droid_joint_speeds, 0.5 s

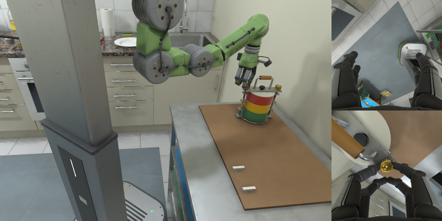R joints 26 -5 78 41 118 150 -81, 486 -395 187, 0 0 -100, -99 12 0, 20, tips 18 -18 147, 18 19 146, -18 8 143, -18 -5 142. L joints 49 -29 91 55 71 -160 112, 325 477 195, 0 0 -100, 0 -100 0, 126, tips 18 74 147, 18 -74 147, -18 -74 147, -18 74 147. Torso joints 807. Base. Camera -460 -579 629, 70 44 -56, 55 -83 3

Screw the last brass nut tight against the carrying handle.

[-0.01, 0.07, -0.04, -0.03, 0.01, -0.01, 0.71, 0.96, 0.000, 0.000, 0.000, 0.000, 0.000, 0.000, 0.000, 0.000, 0.000, 0.000, 0.000, 0.000, 0.00, 0.00, 0.01, -0.01, 0.01, -0.01, 0.01, 0.00, 0.000, 0.000, 0.000, 0.000, 0.000, 0.000, 0.000, 0.000, 0.000, 0.000, 0.000, 0.000, -0.003, 0.000, 0.000, 0.000]
